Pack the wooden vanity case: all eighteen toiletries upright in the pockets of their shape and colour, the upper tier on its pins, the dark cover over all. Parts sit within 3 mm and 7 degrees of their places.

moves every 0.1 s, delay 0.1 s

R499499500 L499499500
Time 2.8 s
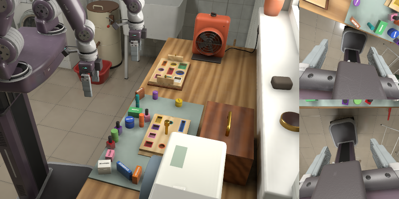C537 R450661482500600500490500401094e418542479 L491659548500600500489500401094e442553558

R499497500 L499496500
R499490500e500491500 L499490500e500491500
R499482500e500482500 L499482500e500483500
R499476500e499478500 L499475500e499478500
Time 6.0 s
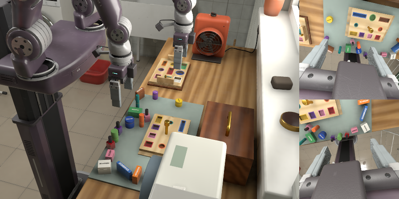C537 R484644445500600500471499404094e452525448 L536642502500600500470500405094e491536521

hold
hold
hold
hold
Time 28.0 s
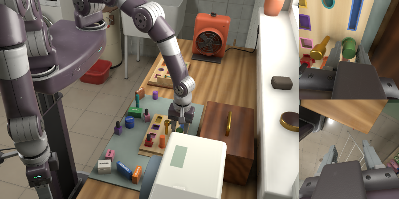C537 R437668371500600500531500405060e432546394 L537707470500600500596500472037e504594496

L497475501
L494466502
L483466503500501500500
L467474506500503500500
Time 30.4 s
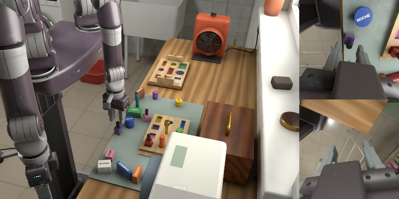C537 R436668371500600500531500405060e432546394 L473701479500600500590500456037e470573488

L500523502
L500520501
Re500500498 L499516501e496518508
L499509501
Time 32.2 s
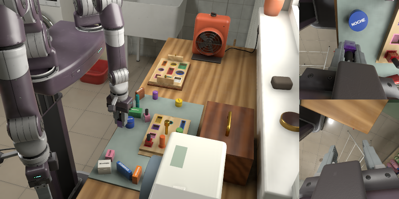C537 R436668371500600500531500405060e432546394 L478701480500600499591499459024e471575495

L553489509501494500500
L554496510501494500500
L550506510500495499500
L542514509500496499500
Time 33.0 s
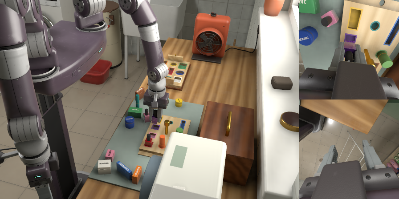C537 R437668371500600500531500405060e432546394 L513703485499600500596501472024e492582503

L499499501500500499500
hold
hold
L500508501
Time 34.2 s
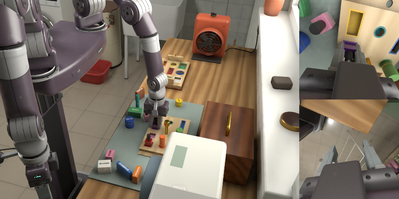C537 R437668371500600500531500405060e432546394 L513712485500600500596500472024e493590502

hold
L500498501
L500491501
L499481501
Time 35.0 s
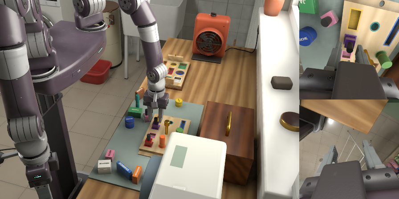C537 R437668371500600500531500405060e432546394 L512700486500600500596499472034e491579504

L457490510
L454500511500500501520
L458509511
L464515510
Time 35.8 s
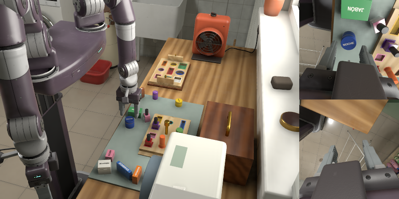C537 R437668371500600500531500405060e432546394 L485702492500600500596500472054e477576501

Le499500500
hold
L499501501
L499509501
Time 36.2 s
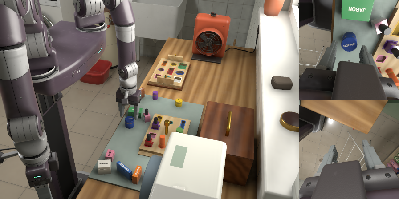C537 R437668371500600500531500405060e432546394 L484703492500600500596500472054e477577502

L499517501
L500519502
Re500500500 L500517502e510515486
L500510501e510508486
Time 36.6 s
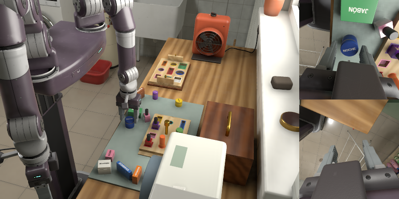C537 R437668371500600500531500405060e432546394 L484709492499600500596500472054e478583501

Le504502494
hold
L499499502499500500460
L499499502500500500460
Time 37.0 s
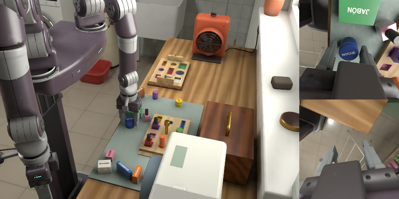C537 R437668371500600500531500405060e432546394 L485712491500600500596500472054e480585497

L499499501500500500460
L500500500500500500490
L500500500500500500490
L500499501500500500490
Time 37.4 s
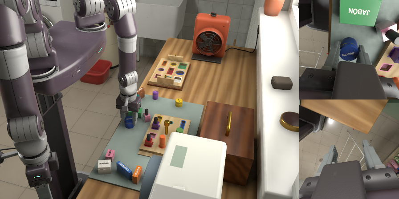C537 R437668371500600500531500405060e432546394 L484712492500600500596500472040e480585497

hold
hold
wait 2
L500489501e494491507
L501478502
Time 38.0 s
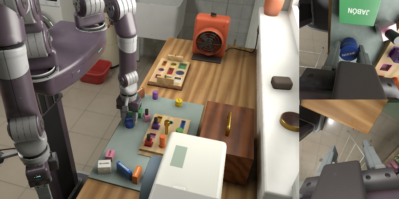C537 R437668371500600500531500405060e432546394 L484711492500600500596500472040e480585497

L505467507
L512460513500500500500
L522461521
L530468529
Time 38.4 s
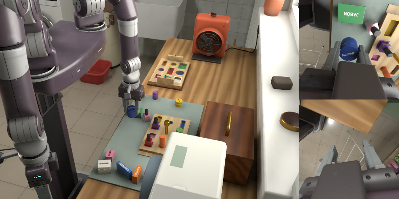C537 R437668371500600500531500405060e432546394 L489697495501600499596499472040e479573504

L535475534
L538481536
L539486538
L538491540
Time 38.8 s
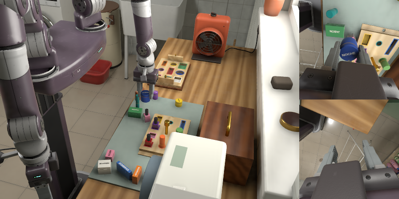C537 R437668371500600500531500405060e432546394 L504687509500600499596500472040e486563517

L537494541e515500531
Re500501501 L537496542e513504530
L535497545
L533499546
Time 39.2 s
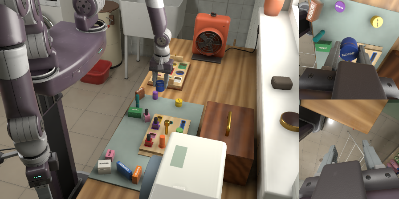C537 R437668371500600500531500405060e432546394 L520685526500600499596500472040e493563530

L531501547
L529502549
L526503550500500500500
L523503551
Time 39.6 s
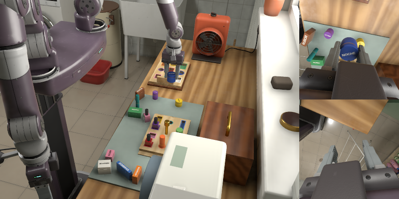C537 R437668371500600500531500405060e432546394 L533685546500600499596500472040e499566543

L520503553
L517503553
L515504554
L513507554
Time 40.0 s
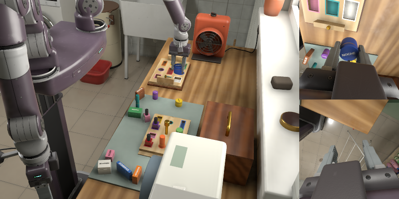C537 R437668371500600500531500405060e432546394 L542687567499600499596500472040e504572556

L511511554
L509514552
L507520547
L505525538
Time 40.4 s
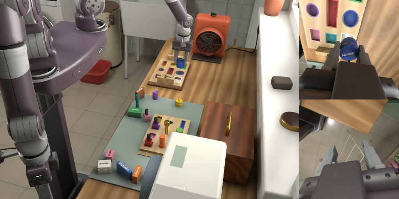C537 R437668371500600500531500405060e432546394 L547692590499600499596500472040e506581569

L502525524
L500521512
L499512505
hold
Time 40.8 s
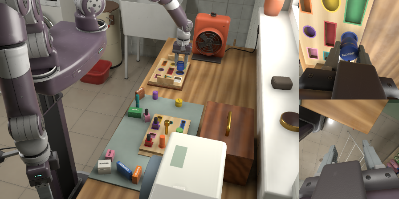C537 R437668371500600500531500405060e432546394 L548702599499600499596501472040e507594576

L499499500
hold
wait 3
L499499499
hold
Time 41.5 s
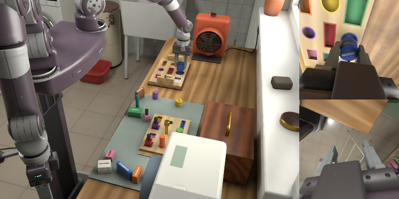C537 R437668371500600500531500405060e432546394 L548703599500600500596500472040e507595576

L499499500
hold
hold
L499506500
L499513500
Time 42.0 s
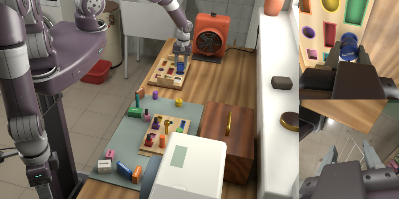C537 R437668371500600500531500405060e432546394 L548703599500600500596500472040e507595576

L499514501
L499512501
L499510500
L499508500
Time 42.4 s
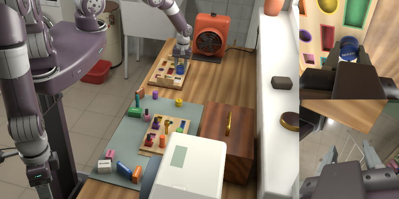C537 R437668371500600500531500405060e432546394 L548709599499600499596501472040e507600576

L499504500
hold
hold
L499499500500500500510
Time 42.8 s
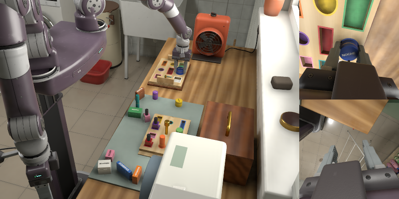C537 R437668371500600500531500405060e432546394 L548711599500600500596500472040e507603576

hold
hold
hold
L499498500
L498489499
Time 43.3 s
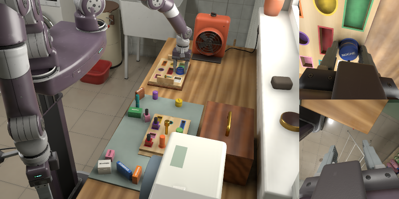C537 R437668371500600500531500405060e432546394 L548711599499600500596500472050e507603576

L497480496
L490474486
L482474473500500500500
Re500500499 L476479463e490466480
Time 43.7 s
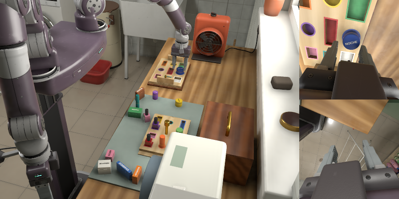C537 R437668371500600500531500405060e432546394 L546703595500600500596500472050e507594575

L472486458500500500490
L471491456
L471494455499500501500
L471495455
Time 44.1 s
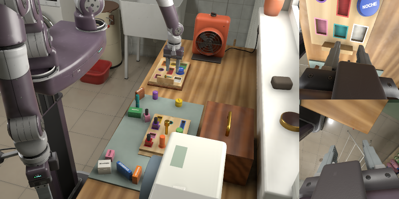C537 R437668371500600500531500405060e432546394 L534697576501600501596499472040e502580565

L471496455
L470498455
L470500456
L473505459
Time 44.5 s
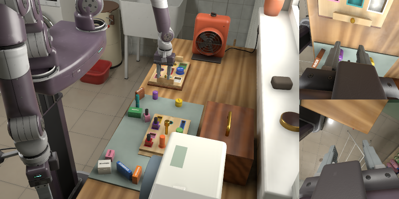C537 R437668371500600500531500405060e432546394 L522696557500600501596500472040e499573554

L477511464
L484516476
L490517487
L495511495
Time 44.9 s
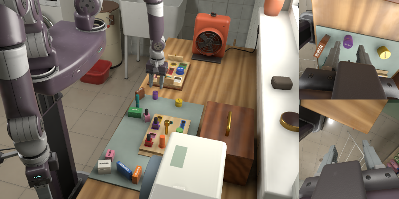C537 R437668371500600500531500405060e432546394 L514701544500600500596500472040e499575544

hold
hold
hold
L500508500
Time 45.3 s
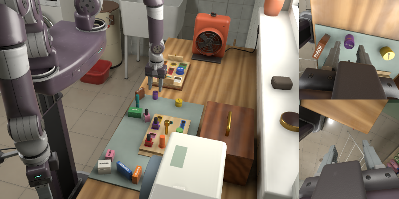C537 R437668371500600500531500405060e432546394 L513703543500600500596500472040e499577543

L500518500
L499520501
L500517501
L499510501
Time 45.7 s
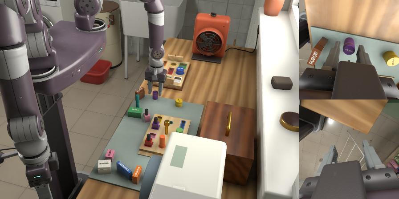C537 R437668371500600500531500405060e432546394 L513710543500600500596500472040e501583543

hold
hold
L500499501500500500460
hold
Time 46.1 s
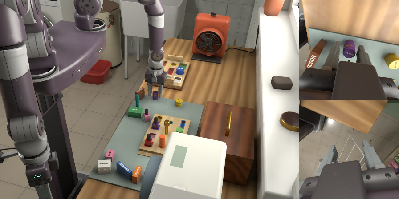C537 R437668371500600500531500405060e432546394 L513712543500600500596500472040e501586543

hold
hold
L499499500
hold
hold
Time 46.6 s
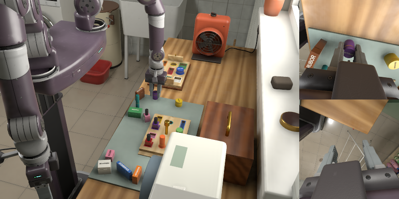C537 R437668371500600500531500405060e432546394 L513712543500600500596500472026e502586543

hold
L499489502
L500478505
L501471515e488475511
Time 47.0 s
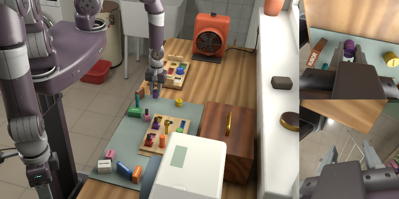C537 R437668371500600500531500405060e432546394 L513709543500600500596500472026e501584543

Re500500500 L502468527e487473519
L504472540
L505480549
L507486554
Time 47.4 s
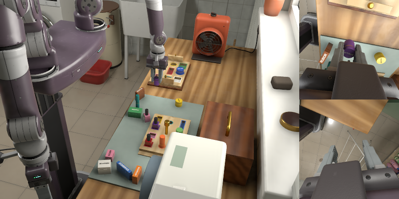C537 R436668371500600500531500405060e432546394 L515697556501600499596499472026e497573551

L507490555
L506493555
L506495555
L507499556501500500500
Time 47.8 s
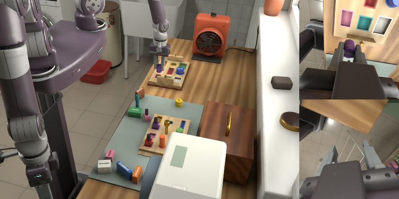C537 R437668371500600500531500405060e432546394 L519693579500600499596500472026e494571566

L507504555
L506511549
L505517542
L503521528
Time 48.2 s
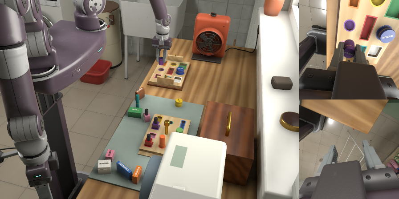C537 R437668371500600500531500405060e432546394 L522696601500600499596500472026e494577579

L500520513
L499512504
hold
hold
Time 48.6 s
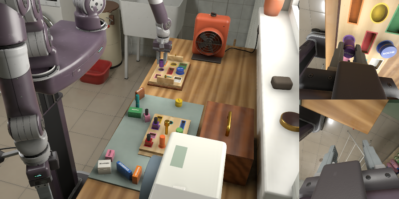C537 R437668371500600500531500405060e432546394 L523703607500600500596500472026e494586583

hold
L499507500
L499514500
L499516500
